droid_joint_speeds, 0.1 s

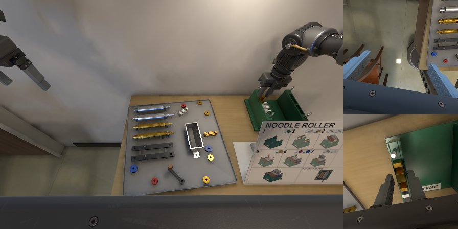R joints 96 38 -121 60 -68 17 115, 611 -461 132, 0 -1 -100, -2 -100 1, 27. L joints 150 51 -134 118 -80 33 136, 420 400 396, 0 0 -100, -17 -98 0, 110. Torso joints 809. Base. Head 0 56. Camera 122 -1 673, 56 0 -83, -1 -100 0

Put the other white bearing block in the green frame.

[0.13, -0.05, -0.09, 0.29, 0.10, 0.07, -0.23, 0.75, -0.01, -0.01, 0.00, -0.02, 0.00, 0.00, -0.01, 0.00, -0.001, 0.000, 0.000, 0.00, 0.00, 0.00]
